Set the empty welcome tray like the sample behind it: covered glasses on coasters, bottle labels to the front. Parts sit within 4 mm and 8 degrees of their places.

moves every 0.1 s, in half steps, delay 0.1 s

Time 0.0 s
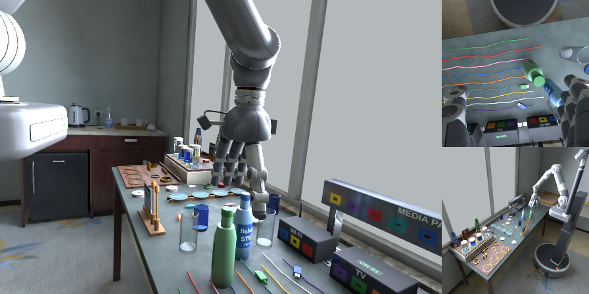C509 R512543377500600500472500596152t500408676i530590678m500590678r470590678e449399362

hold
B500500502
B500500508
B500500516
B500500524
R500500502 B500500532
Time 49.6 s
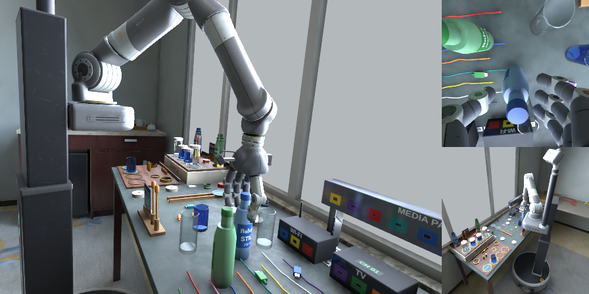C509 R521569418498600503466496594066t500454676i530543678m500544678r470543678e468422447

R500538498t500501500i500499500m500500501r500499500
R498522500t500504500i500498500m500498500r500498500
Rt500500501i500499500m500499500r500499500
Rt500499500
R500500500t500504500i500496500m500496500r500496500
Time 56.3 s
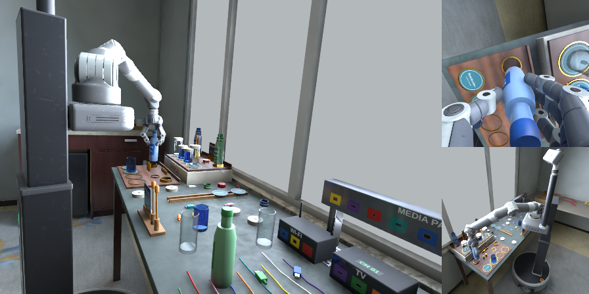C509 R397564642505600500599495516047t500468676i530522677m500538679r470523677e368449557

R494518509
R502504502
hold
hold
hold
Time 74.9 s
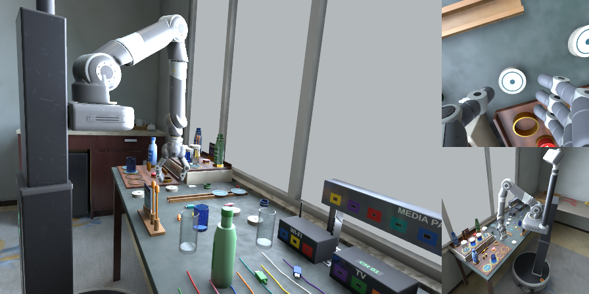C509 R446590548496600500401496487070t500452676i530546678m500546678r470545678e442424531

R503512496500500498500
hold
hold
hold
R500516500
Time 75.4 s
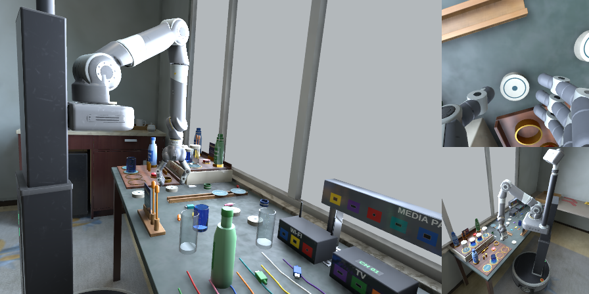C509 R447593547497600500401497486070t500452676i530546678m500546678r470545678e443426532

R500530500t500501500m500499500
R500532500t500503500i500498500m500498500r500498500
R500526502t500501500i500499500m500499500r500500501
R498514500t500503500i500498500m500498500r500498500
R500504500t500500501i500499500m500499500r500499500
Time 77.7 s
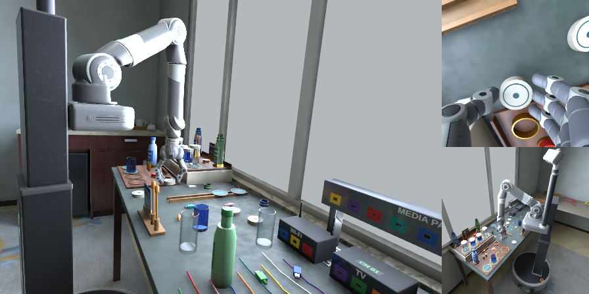C509 R442590552497600500400497492053t500462676i530536678m500538678r470536678e440426534

R428454557498512500500e421466513
R425460559500514500500e425472512
R425464559500514502500e429478511
R425468561500512502500e431484511
R425470563500512500500e434488509
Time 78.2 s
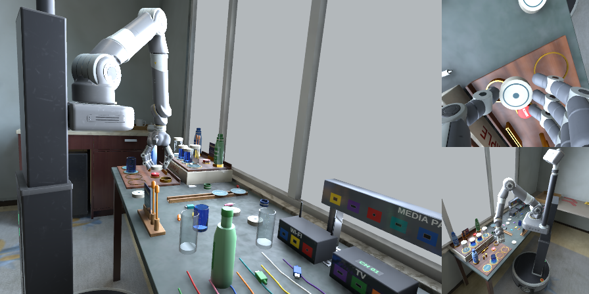C509 R421579568497600500400497505053t500462676i530536678m500538678r470536678e419416537

R421474562500514500500
R421476562500514500500
R423476562500512500500
R423478562502512500500
R421482564502512500500
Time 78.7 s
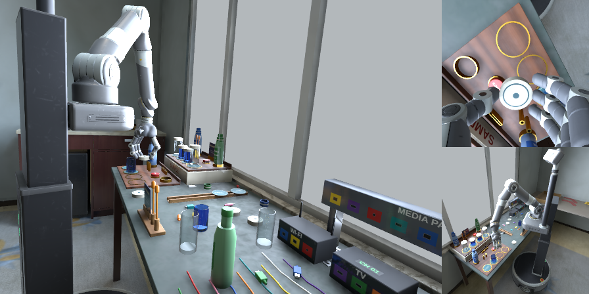C509 R400571586498600500402498517053t500462676i530536678m500538678r470536678e400414540

R423488564500514500500
R427494561500512502500e445522515
R434500554502510502500e451524516
R454512535502508500500e467524517
R475522518e483524515
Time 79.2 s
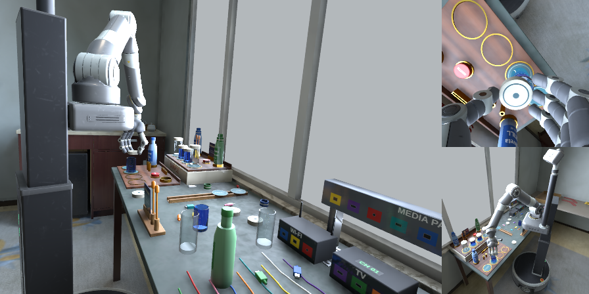C509 R380569602497600501404497529053t500462676i530536678m500538678r470536678e385419544

R493518507500502500500e494516509
R500504502e502504502
hold
hold
R498512498
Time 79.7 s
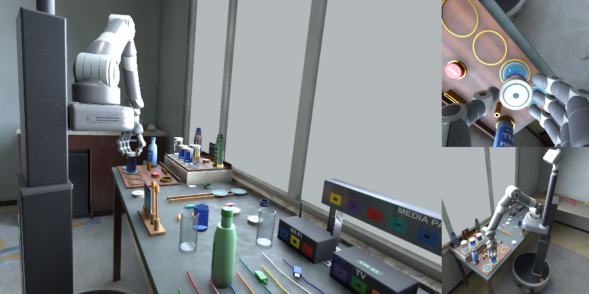C509 R378572603497600501405497530053t500462676i530536678m500538678r470536678e382423546

R498524498
R500524498
R500514500
R500508500
hold
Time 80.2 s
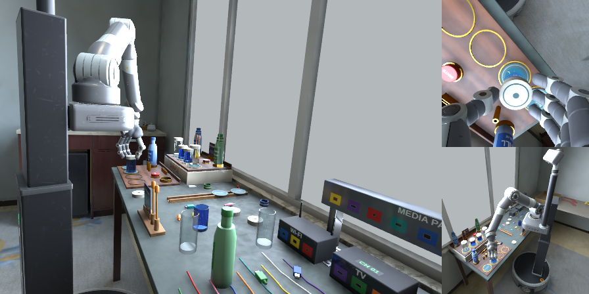C509 R377577603497600501405497530053t500462676i530536678m500538678r470536678e382425548

hold
hold
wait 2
R500508498
R500516498
Rt500501500m500499500
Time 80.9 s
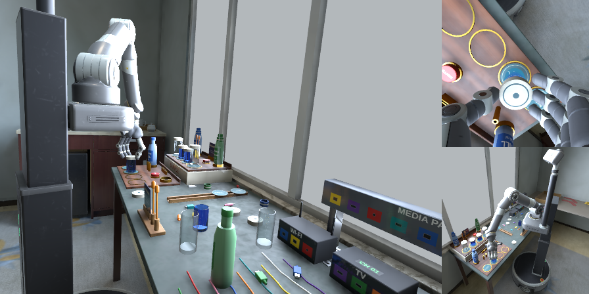C509 R377578603497600501405497530053t500462676i530536678m500538678r470536678e382426548

Rt500499500i500501500m500501500r500501500
R500500500t500498500i500503500m500502500r500503500
Rt500496500i500504500m500504500r500504500
Rt500495500i500505500m500505500r500505500
Rt500495500i500505500m500503500r500505500
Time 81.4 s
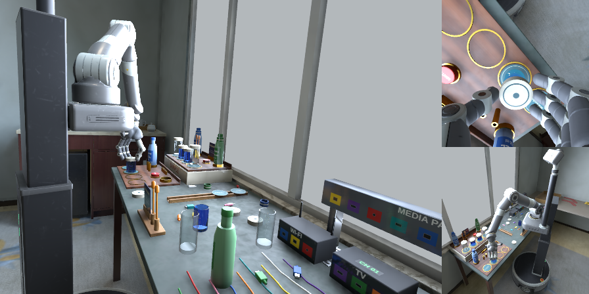C509 R377580603497600501405497530057t500460676i530538678m500540678r470538678e382427549

hold
hold
hold
R502496498t500496500i500504500m500503500r500504500
R503480496500502500500t500487500i500512500m500512500r500512500
R509464493t500487500i500513500m500513500r500513500
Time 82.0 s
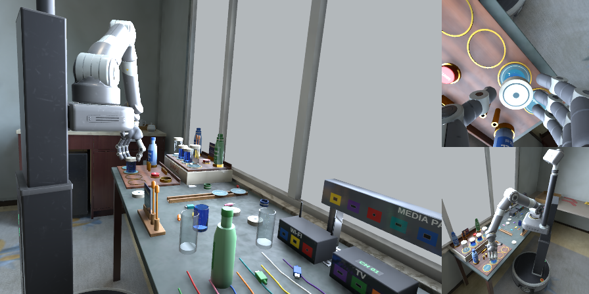C509 R377579603497600501405497530065t500455676i530543678m500544678r470543678e382427549

R532460479500506500500
R557468461500510500500
R577478450500514500500
R586486445500514500500
R588492446500514500500t500499500e546474479
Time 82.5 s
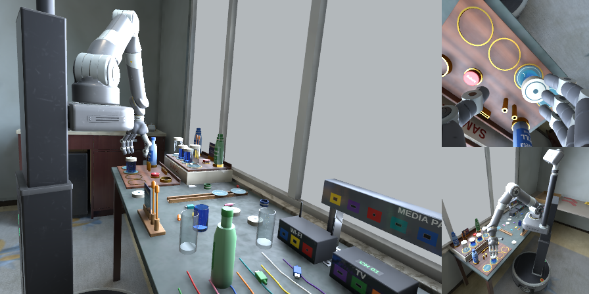C509 R389571595497600502407497537090t500443676i530556678m500556678r470556678e389417542

R590494448498514500500
R591498450498514500500
R593502450500514500500
R593502452500516500500
R593502454498516500500
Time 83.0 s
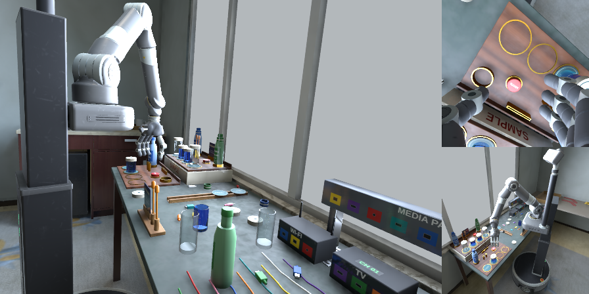C509 R414570581497600502413497550090t500442676i530556678m500556678r470556678e405412536

R594504457498514500500
R598506459500514500500
R598508461500514498500
R598508461498514498500e551510486
R597508465498514500500e551512486
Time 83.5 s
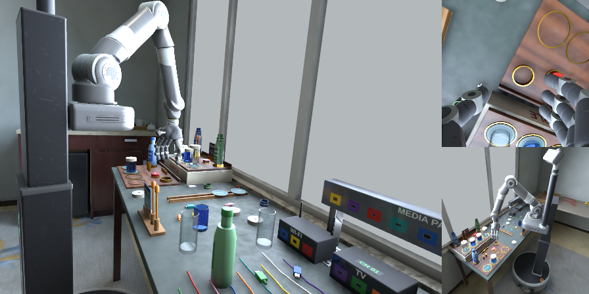C509 R441571568498600502421497561090t500442676i530556678m500556678r470556678e423412531

R599510468500514500500e555514485
R601512468500514500500
R600512470500516500500
R600512474500516498500
R599514476500514498500
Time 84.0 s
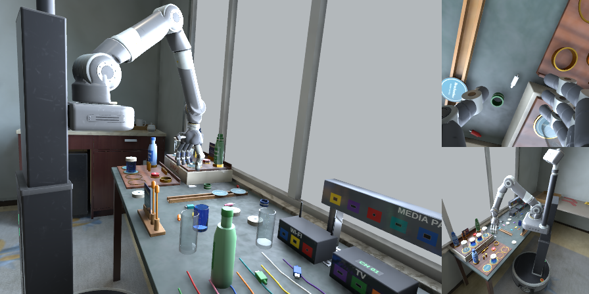C509 R469574559498600502431497572091t500442676i530556678m500556678r470556678e439417526

R601516476500514500500
R603516478500514500500
R603518480500514498500
R598520484500514498500e543544495
R600524486500514498500e543550497
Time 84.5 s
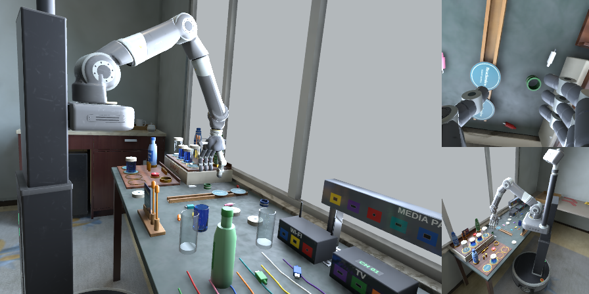C509 R497578553498600502441497581091t500442676i530556678m500556678r470556678e454426522

R599526488500514498500e545556495
R595532487500514500500e546564493
R584538492500514500500
R558542495500510498500
R531538499503506496500
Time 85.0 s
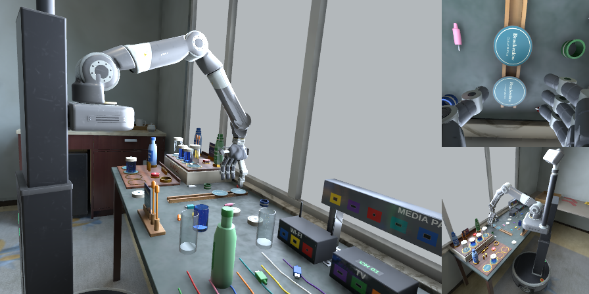C509 R524587549498600502453497588091t500442676i530556678m500556678r470556678e467444520

R510522500
R502504500500500498500
hold
hold
R500516500
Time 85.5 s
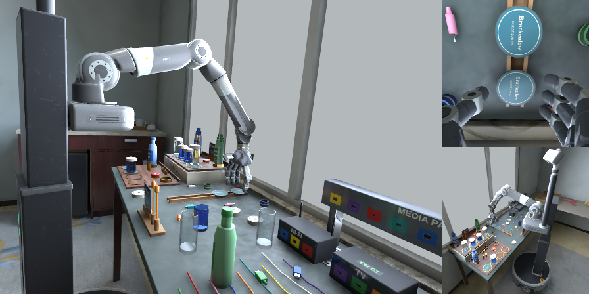C509 R528592549499600502455497589091t500442676i530556678m500556678r470556678e469449520

R500530502t500501500i500498500m500498500r500498500
R502532502t500503500m500499500
R502524502t500501500m500498500
R498514500t500503500i500498500
R500504500t500501500i500499500
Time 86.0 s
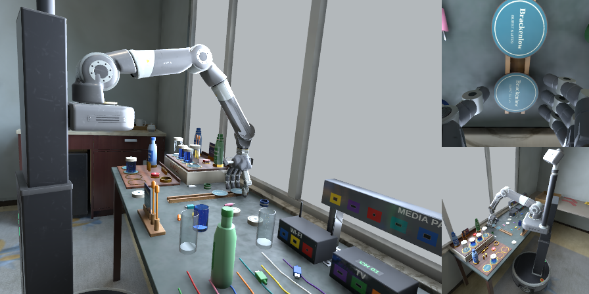C509 R528598549499600502455498589088t500444676i530555678m500555678r470554678e471454521

Rt500500501
Rt500504500i500496500m500496500r500496500
Rt500512500i500488500m500489500r500488500
Ri500488500m500488500r500488500
Rt500500499i500499500m500500499r500499500
Rt500500499i500503500m500499499r500503500
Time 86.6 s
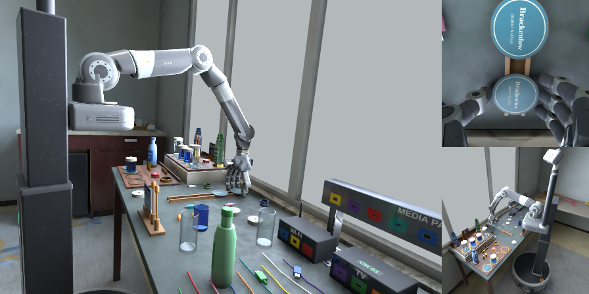C509 R528599549499600502455498589076t500450676i530545678m500549679r470545678e471455521

Rt500503499i500503500m500497499r500503500
Rm500497500
Rt500506500i500497500m500495500r500497500
Rt500506500
Ri500497500m500494500r500497500
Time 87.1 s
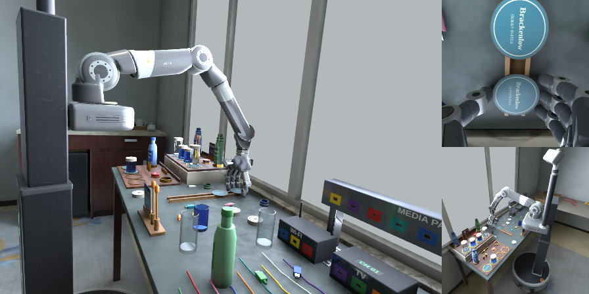C509 R528599549499600502455498589076t500451676i530546678m500550678r470546678e471455521

Rt500505500i500497500m500492500r500498500
R500496500t500505500r500498500
R494480499500504500500
R482464497500510500500t500506500r500498500
R453458490500520500500
R422464481500528500500
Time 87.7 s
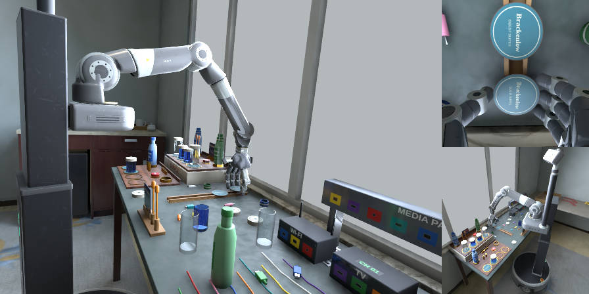C509 R527595549499600502459497591076t500452676i530543678m500550678r470543678e469450521

R406472480500534500500
R400478481500536502500e448440518
R395486483498534502500e448450520
R395490487498534502500e453456517
R394492491500534502500e453462517
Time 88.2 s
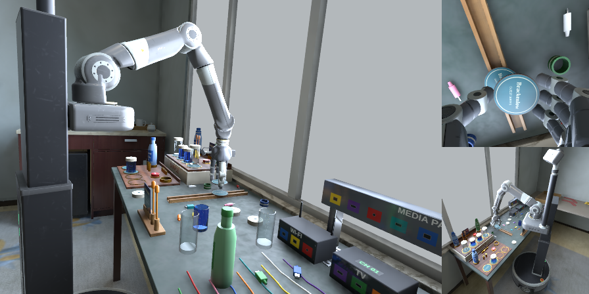C509 R501588544500600503489497599075t500452676i530543678m500551678r470543678e457432524

R396494493500534502500
R395496497500534502500
R392496501500534500500
R392498504500534502500
R393500507500532502500
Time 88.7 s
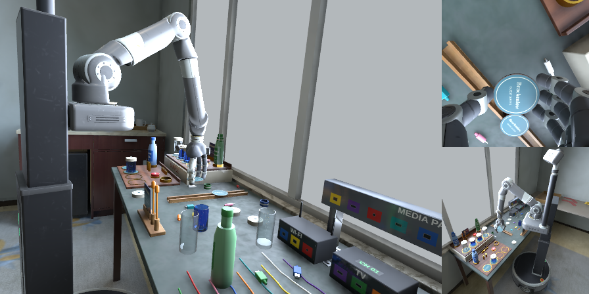C509 R471586543501600503523497597075t500452676i530543678m500551678r470543678e444422528

R395502511498532502500
R396502513498534502500
R396504517500534502500
R395506519500534500500
R397506524500534500500
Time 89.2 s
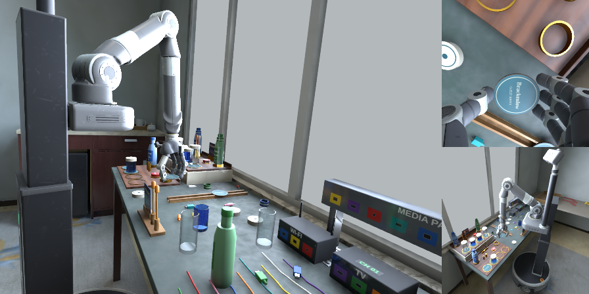C509 R442586547501600502554498584075t500452676i530543678m500551678r470543678e431420534

R396508527500534500500
R398510528500534502500
R400512530502532502500e441512529
R405516535502532500500e432516529
R415518535500530500500e428520529
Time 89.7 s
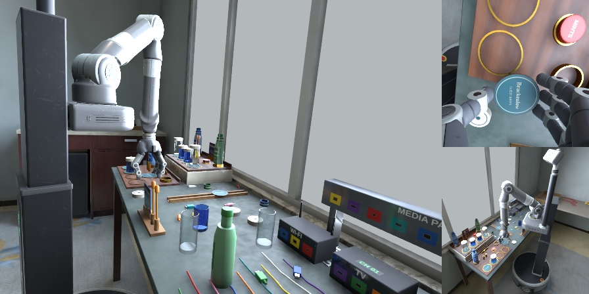C509 R413589554502600501579498562075t500452676i530543678m500551678r470543678e413422543

R441524525500522500500e480526523
R465528515500514502500e523530518
R489516508502506502500e527520508
Re514504500
Re504500499
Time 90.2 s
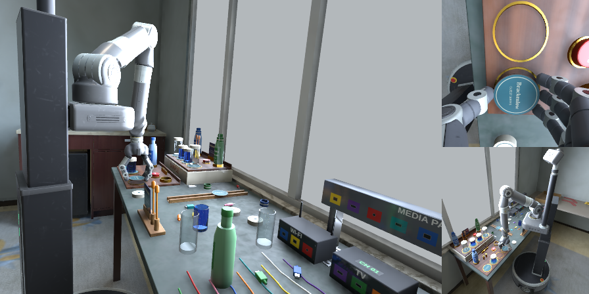C509 R399595560502600501589498547075t500452676i530543678m500551678r470543678e407428549

Re504500499
R502500500500500500500e502502500
Re500500500
hold
R502504500
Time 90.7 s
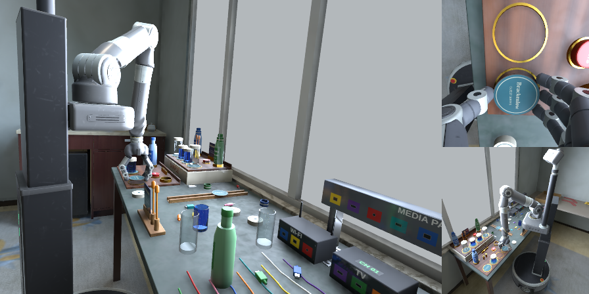C509 R399595560502600501588498547075t500452676i530543678m500551678r470543678e407428549

R502508502
R502510502
R500508500498500498500t500504500m500493500
Rt500501500m500498500
R498500500500500500500t500499500i500501500m500501500r500501500
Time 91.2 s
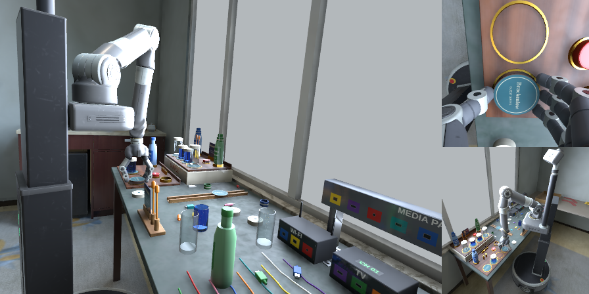C509 R399597560503600501589497546076t500452676i530543678m500551678r470543678e407430550

Rt500498500i500503500m500502500r500503500
Rt500497500i500504500m500503500r500504500
Rt500495500i500505500m500504500r500505500
Rt500494500i500509500m500506500r500509500
Rm500502500
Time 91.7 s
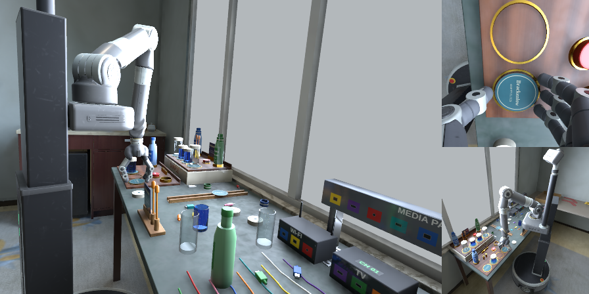C509 R399597560503600501588497546082t500449676i530546678m500554678r470546678e407430550

Rm500499500
Rm500497500
hold
hold
R504480499t500508500i500491500m500493500r500492500e502482488
R510460491t500501500i500499500m500500499r500499500e506462475
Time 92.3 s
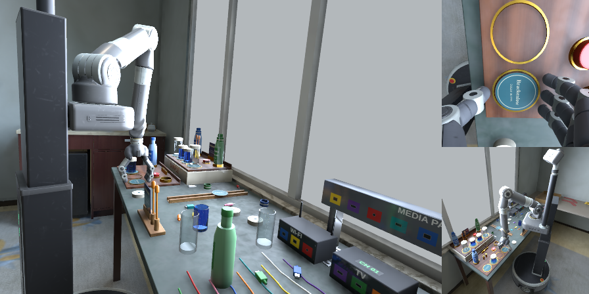C509 R399597560503600501589497546087t500444676i530553678m500554678r470553678e407430550

R531454473t500504500i500498500m500499500r500498500e518454464
R553458452t500502500i500497500m500497500r500497500
R569464440t500504500i500495500m500495500r500495500
R576468433t500505500i500495500m500495500r500495500
R578474430t500505500i500495500m500495500r500495500
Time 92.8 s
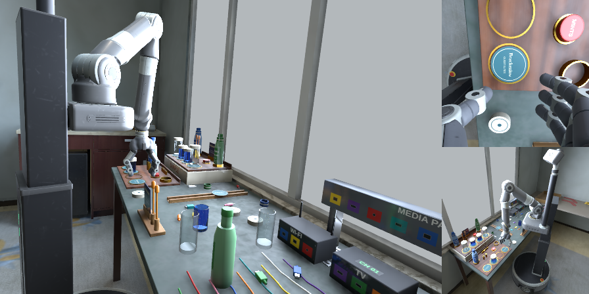C509 R410586551503600501588497547077t500449676i530548678m500550678r470548678e417419540

R576476429t500504500i500497500m500495500
R578478430m500498500r500498500
R578480430m500497500
R578482430
R578482430
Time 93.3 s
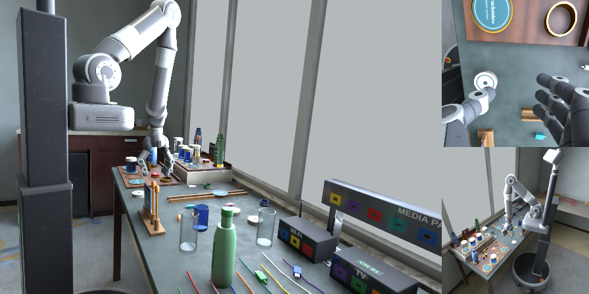C509 R432579532502600501588497547067t500454676i530544678m500545678r470544678e437411521

R578484432
R578484432
R578484430
R578484430
R580486432
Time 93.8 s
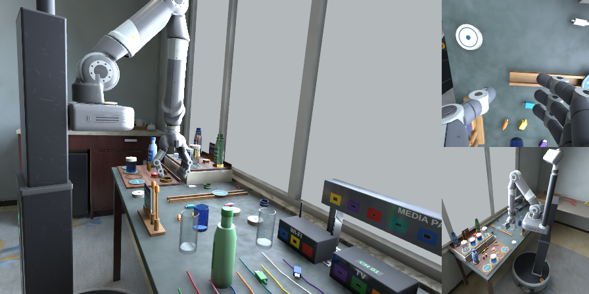C509 R454574512502600501588497547066t500454676i530543678m500543678r470544678e445406504

R580488432
R578488430
R578486430
R580488432
R580490432500500498500
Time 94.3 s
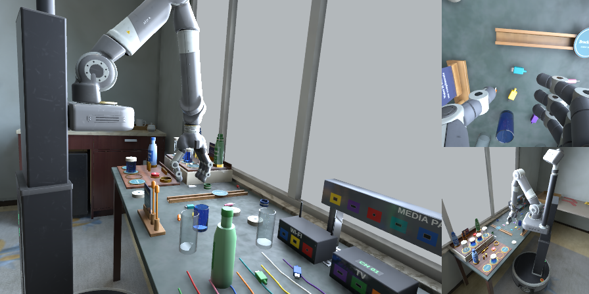C509 R476570492502600501588497547066t500454676i530543678m500543678r470544678e450405491

R578490430
R578488430e522512475
R580490430
R580492432
R578492430
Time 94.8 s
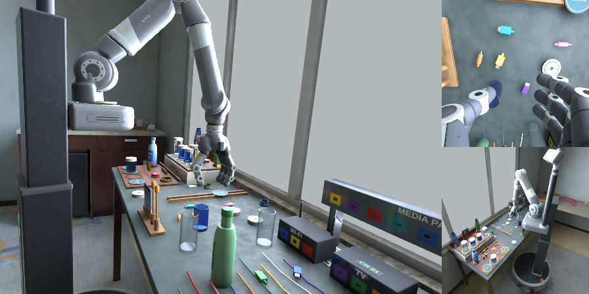C509 R498567473503600502588497547066t500454676i530543678m500543678r470544678e457408482

R578492430
R580492430
R580494430
R578496430
R578498432
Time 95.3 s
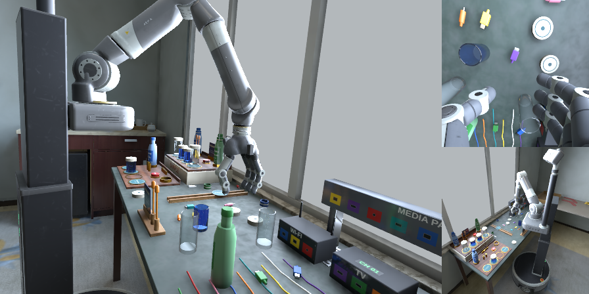C509 R520565453502600501588497547066t500454676i530543678m500543678r470544678e465415473

R575500435
R569506440
R548514457e527540482
R526520476
R511514492
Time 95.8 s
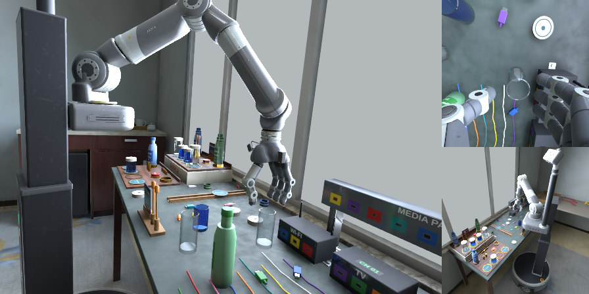C509 R539566436502600502588497547066t500454676i530543678m500543678r470544678e474427464

hold
hold
hold
hold
hold
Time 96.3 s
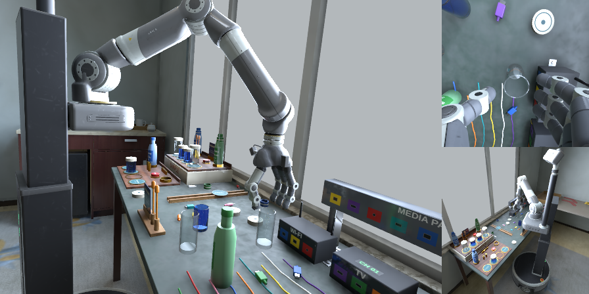C509 R541568435503600501588497547066t500454676i530543678m500543678r470544678e476429464

hold
R500500502
hold
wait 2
R500520500
R500540500
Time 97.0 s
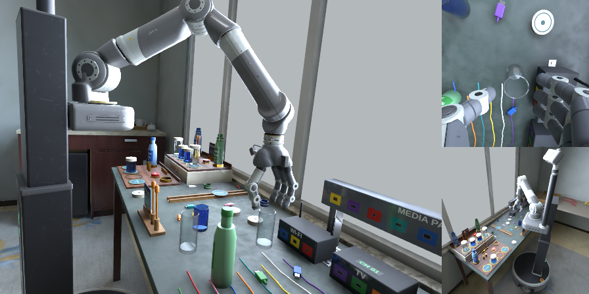C509 R541569435503600501588497547066t500454676i530543678m500543678r470544678e476429464

R500546500t500504499i500498500m500498500r500498500
R502540500t500503500
R500524500t500504500
Rt500501500
Ri500499500r500499500
